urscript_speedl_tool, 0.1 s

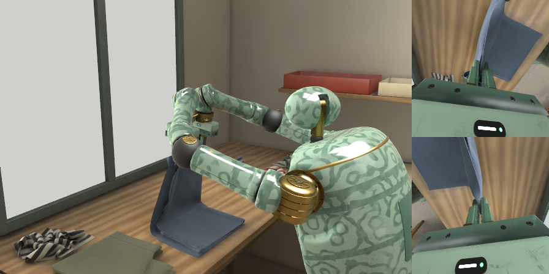R -27 450 1554, -13 99 9, -82 -15 54, 6. L -93 449 1456, -12 99 8, 83 14 -54, 8. Base. Camera 685, 0 25 97, 100 1 0

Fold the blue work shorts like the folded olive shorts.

speedl(in_tool([0.005, -0.116, 0.077, -0.15, 0.00, 0.00]), a=5) # right
rq_move(243) # right
speedl(in_tool([-0.003, 0.115, 0.074, 0.15, 0.01, 0.00]), a=5) # left
rq_move(243) # left
set_base([0.000, 0.000, 0.00])
